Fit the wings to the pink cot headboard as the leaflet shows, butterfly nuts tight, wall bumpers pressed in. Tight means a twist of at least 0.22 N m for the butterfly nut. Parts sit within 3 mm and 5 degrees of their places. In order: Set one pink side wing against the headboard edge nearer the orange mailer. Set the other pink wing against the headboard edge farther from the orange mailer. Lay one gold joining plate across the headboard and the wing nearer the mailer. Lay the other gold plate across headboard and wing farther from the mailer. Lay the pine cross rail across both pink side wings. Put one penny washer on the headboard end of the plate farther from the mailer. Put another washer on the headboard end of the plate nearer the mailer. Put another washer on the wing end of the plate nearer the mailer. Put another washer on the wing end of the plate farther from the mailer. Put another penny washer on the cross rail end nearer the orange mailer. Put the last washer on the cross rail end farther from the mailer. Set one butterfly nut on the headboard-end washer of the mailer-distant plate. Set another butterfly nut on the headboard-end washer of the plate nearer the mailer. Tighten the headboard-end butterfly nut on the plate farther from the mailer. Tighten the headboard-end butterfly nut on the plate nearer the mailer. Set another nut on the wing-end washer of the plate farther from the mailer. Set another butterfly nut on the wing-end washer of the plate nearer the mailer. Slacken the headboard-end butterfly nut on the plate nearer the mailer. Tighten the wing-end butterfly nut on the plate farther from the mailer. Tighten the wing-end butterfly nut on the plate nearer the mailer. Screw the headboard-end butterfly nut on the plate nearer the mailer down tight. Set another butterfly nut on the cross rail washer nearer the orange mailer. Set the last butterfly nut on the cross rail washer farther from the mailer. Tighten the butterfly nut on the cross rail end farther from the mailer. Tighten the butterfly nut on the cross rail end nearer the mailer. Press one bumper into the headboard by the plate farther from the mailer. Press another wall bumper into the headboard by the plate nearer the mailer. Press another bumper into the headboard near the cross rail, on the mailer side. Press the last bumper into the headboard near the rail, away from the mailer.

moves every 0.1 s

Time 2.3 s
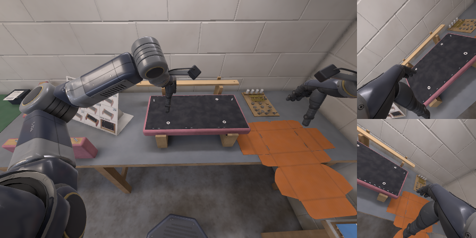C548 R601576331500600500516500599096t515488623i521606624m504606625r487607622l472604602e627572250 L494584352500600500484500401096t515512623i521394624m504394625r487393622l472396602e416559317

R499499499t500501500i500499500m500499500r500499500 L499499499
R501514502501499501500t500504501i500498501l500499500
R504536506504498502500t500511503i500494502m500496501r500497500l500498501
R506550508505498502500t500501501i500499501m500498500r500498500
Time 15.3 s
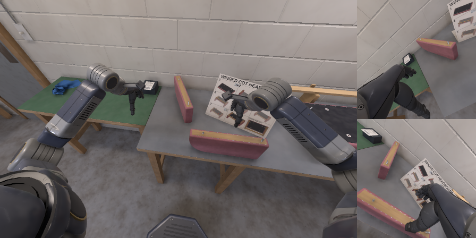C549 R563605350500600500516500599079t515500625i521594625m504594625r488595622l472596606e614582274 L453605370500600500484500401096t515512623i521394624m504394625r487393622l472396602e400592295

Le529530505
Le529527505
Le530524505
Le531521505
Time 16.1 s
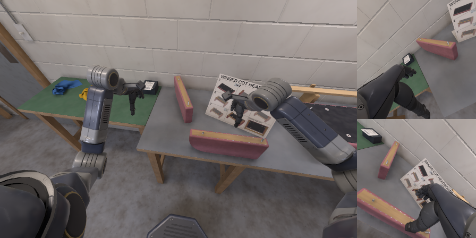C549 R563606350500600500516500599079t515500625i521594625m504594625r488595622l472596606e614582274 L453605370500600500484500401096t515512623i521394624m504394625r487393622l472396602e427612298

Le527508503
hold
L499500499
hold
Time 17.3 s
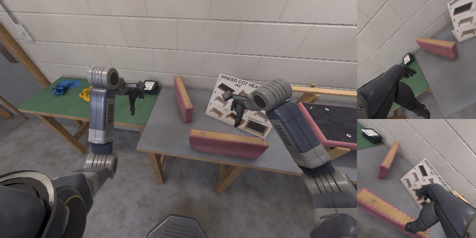C549 R563605350500600500516500599079t515500625i521594625m504594625r488595622l472596606e602599276 L453605370500600500484500401096t515512623i521394624m504394625r487393622l472396602e434614298

Re469526505
Re469522505
Re469519504
Re468517504
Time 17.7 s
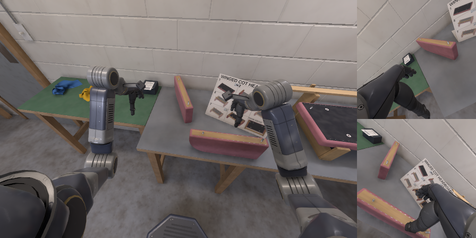C549 R563605350500600500516500599079t515500625i521594625m504594625r488595622l472596606e589609278 L453605370500600500484500401096t515512623i521394624m504394625r487393622l472396602e434614298

Re468514504
Re469512504
Re470510504
Re470507504
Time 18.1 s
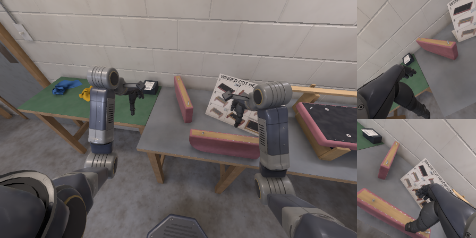C549 R564605350500600500516500599079t515500625i521594625m504594625r488595622l472596606e575615279 L453605370500600500484500401096t515512623i521394624m504394625r487393622l472396602e434614298

Re475505503
hold
hold
hold
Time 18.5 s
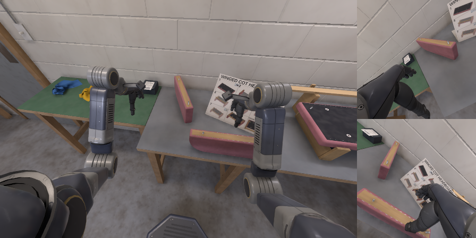C549 R564605350500600500516500599079t515500625i521594625m504594625r488595622l472596606e569616280 L453605370500600500484500401096t515512623i521394624m504394625r487393622l472396602e434614298

R503519498
R505538497
R506545496
R506544497
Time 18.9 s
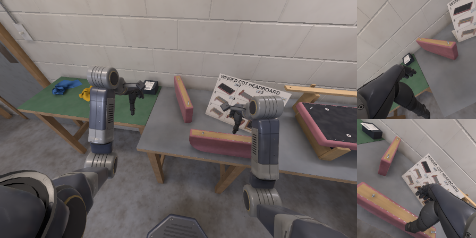C549 R565619349500600500516500599079t515500625i521594625m504594625r488595622l472596606e567623270 L453605370500600500484500401096t515512623i521394624m504394625r487393622l472396602e434614298

R505544497
R505541497
R503525498
R501507498
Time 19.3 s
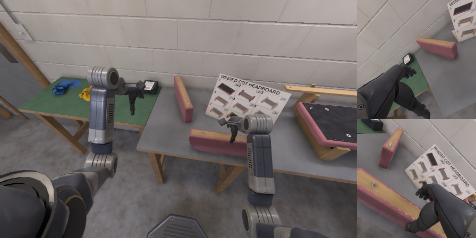C549 R567635349500600500516500599079t515500625i521594625m504594625r488595622l472596606e565628259 L453605370500600500484500401096t515512623i521394624m504394625r487393622l472396602e434614299

hold
hold
R500499499
hold
R500507499t500501500i500498500m500499500r500499500l500499501
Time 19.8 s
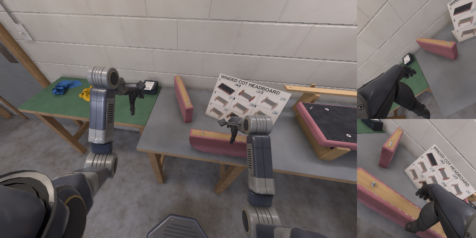C549 R567636349500600500516500599079t515500625i521594625m504594625r488595622l472596606e565629259 L453605370500600500484500401096t515512623i521394624m504394625r487393622l472396602e434614299

R500520499t500508501i500494501m500497500
R500525499t500502500i500497500m500499500
R500522499t500499499i500501500
R500517499t500496499
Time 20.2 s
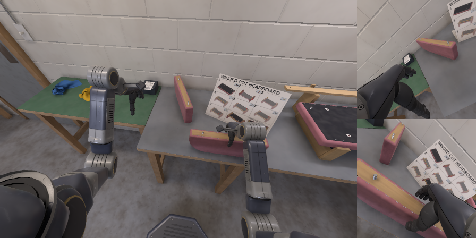C549 R567645349500600500516500599074t515503625i521591625m504593625r488594622l473593608e563630254 L453605370500600500484500401096t515512623i521394624m504394625r487393622l472396602e434614299

R500515499
R500512499
hold
hold
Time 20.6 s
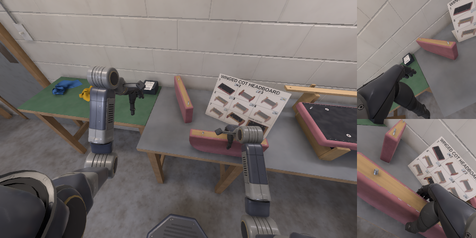C549 R567650349500600500516500599077t515501624i521593625m504593625r488594622l473593608e562631252 L453605370500600500484500401096t515512623i521394624m504394625r487393622l472396602e434614299

hold
Rt500506500i500495500m500495500r500495500l500495502
hold
Ri500495500m500495500r500495500l500495501
Rt500505500i500495500m500495500r500495500l500496500
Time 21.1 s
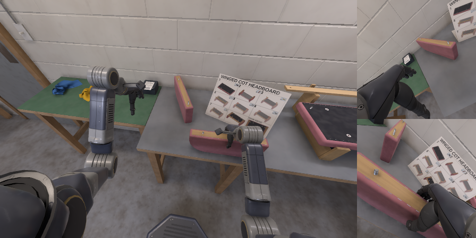C549 R567650349500600500516500599067t515506624i521588625m504588625r488589622l473587610e562631252 L453605370500600500484500401096t515512623i521394624m504394625r487393622l472396602e434614299

Rt500505500i500495500m500495500r500495500l500497500
Rt500505500i500495500m500495500r500495500l500496500
Rt500505500i500495500m500495500r500495500l500495500
Rt500504500i500495500m500495500r500495500
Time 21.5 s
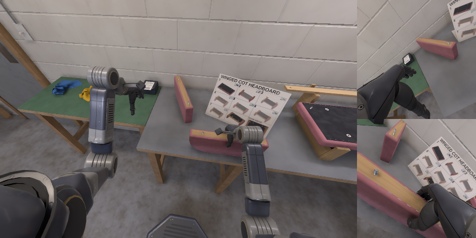C549 R567650349500600500516500599056t515511624i521582625m504582625r488584622l473583609e562631252 L453605370500600500484500401096t515512623i521394624m504394625r487393622l472396602e434614299

Rt500504500i500495500m500495500r500495500l500496500
Rt500499500i500499500m500495500r500495500l500496500
Rt501520497i500490499m500495499r500495500
Rt504542488i499479496m500490497r500495499l500498500
Rt506557476i499470492m500485496r500493499l500498500
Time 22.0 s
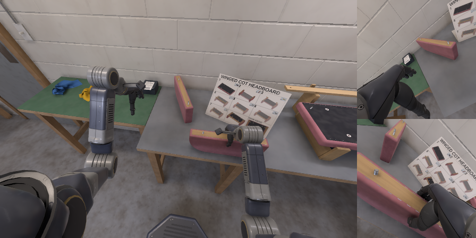C549 R567650349500600500516500599049t515514624i521579625m504579625r488579622l473579609e562631252 L453605370500600500484500401096t515512623i521394624m504394625r487393622l472396602e434614298

Rt506555476m500484495r500492499l500497500
Rt506555475i500467491m501481495
Rm501481495l500496500
Rt506555474i499466490
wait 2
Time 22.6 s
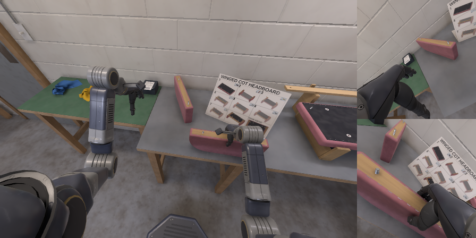C549 R567650349500600500516500599048t516516624i520579625m504579625r487579622l472578609e562631252 L453605370500600500484500401096t515512623i521394624m504394625r487393622l472396602e434614298

R501489498 L505499502500507500500t500497501i500502501m500501500r500501500l500501500
R504476498t505555474r501491499l501496500 L510499506500515500500t500490503i500505502m500503501r500503500l500502501
R513460500 L512499507500517500500t500494502i500503501m500502500
R520449499 L512499507500517500500t500484503i500509502m500506500r500503500l500501501
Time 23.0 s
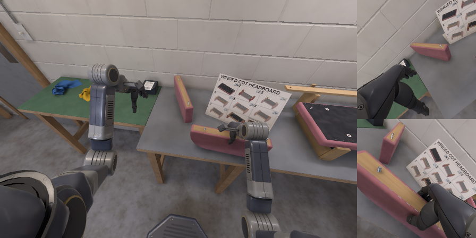C549 R569642348500600500516500599048t518516625i520579625m504578625r487577622l472576609e564630255 L456605372500600499467499406093t515505625i521399626m504396626r488396622l472397603e433612300

R524447497 L512499507501517500500t500501500i500499500m500499500
R525450497t501555474r501492498l501497500 L511499506501517499500t500494501i500501500m500501500r500502500l500502501
R525452497 L511499506500517499500t500505499i500493498m500501500
R524452497 L511499507500517500500t500491501i500501500m500506500r500502500l500502501
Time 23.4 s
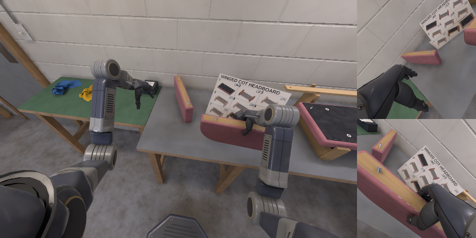C549 R580621347500600500516500599048t518516625i520579625m504578625r488577622l472576609e570624267 L461605376500600499443500418085t515500626i521403627m504398626r488398622l472399604e433608304

R525452497 L511499507501517500500t500504499i500496499m500500499
R524453497 L511499507501517500500t500487501i500503501m500503500r500503500l500502501
R524453497 L511499507500517500500t500507498i500494498m500501500l500499500
R524452497t500556474 L511499507500517500500t500505498i500498498m500503500r500503500l500501500
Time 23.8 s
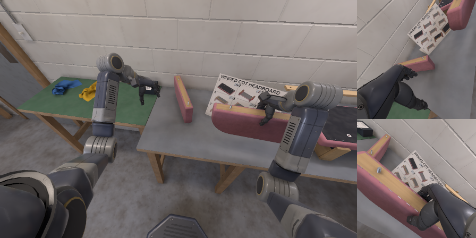C549 R591601346500600500516500599048t518516625i520579625m504578625r488577622l472576609e579613279 L467605380500600500423499436078t515495627i521404627m504401625r488401622l472400605e434603308

R524452497 L510499506500517499500i500499499
R524452497 L510499506500517499500t500496500m500502500r500502500l500503501
R524452497e527463514 L511499507500516500500t501477501i500511502m500507500
R522455496e536463503 L511499507501516500500t500498500i500501500m500501500r500503500l499500500
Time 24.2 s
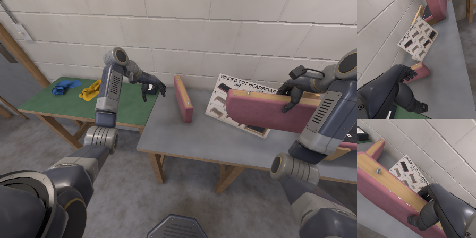C549 R601584346500600500516500599048t516515625i520579625m504578625r488577622l472576609e589598287 L471605383500600499410500456082t515500625i521402626m504403625r488403621l473405607e436596314

R513471496e526476498 L511499506501517500500t500492500i500505500m500504500r500502500
Re509492499 L510499505500516500500t499512499i500498499m500499500l500498499
R498496499t500556474i501467490l502497500 L505499503500510499500t500508499
Li500498499
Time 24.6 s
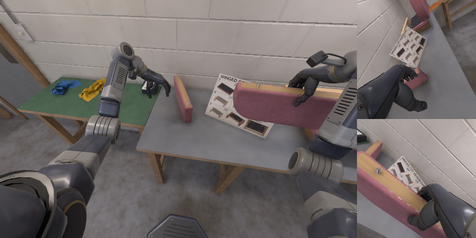C549 R606575345500600500516500599048t516515625i520579625m504578625r488577622l473576609e595592286 L476605387500600499402500479076t515497625i521407626m504406625r488405621l473407608e438588318

hold
Rr500492499l500497500 Ll499497499
hold
hold
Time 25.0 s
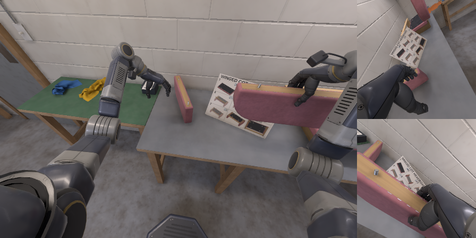C549 R606575345500600500516500599048t514515624i522578625m504579625r488579622l473578609e596592286 L476605387500600500402500479080t515501624i521406625m504406625r488405621l473406607e438589318

hold
R497496499 L498500498
hold
L498499498
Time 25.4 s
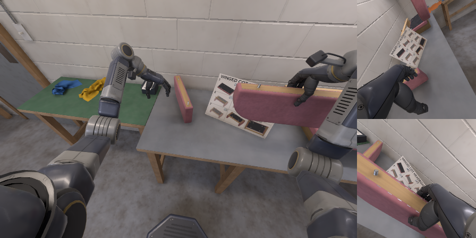C549 R605575345500600500516500599048t514515624i522578625m504579625r488579622l473578609e596592286 L476605387500600500402500479080t515501624i521406625m504406625r488405621l472405607e438589318

hold
hold
B502500500
R499496498 B507498500
B515495500
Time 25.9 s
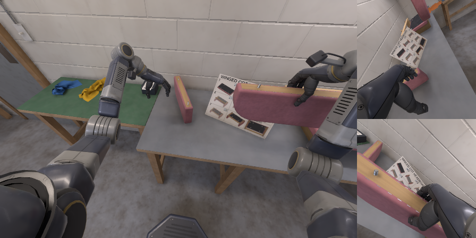C549 R605575345500600500516500599048t514515624i522578625m504579625r488579622l473578609e596592288 L476605387500600500402500479080t515501624i521406625m504406625r488405621l472405607e439589319

B523492500
B530490500
Rt504556474i499468491r501491498 L501501501 B536487500
B541486500
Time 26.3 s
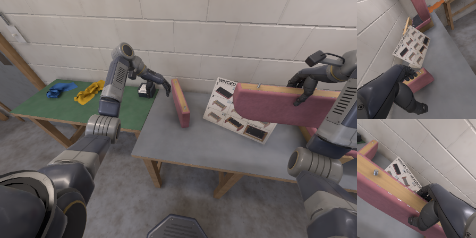C549 R606575346500600500516500599048t514515624i522578625m504579625r488579622l473578609e596592287 L476605388500600500402500479080t515501624i521406625m504406625r488405621l472405607e439588319

B545485500
B547484500
B548483500
B549483500
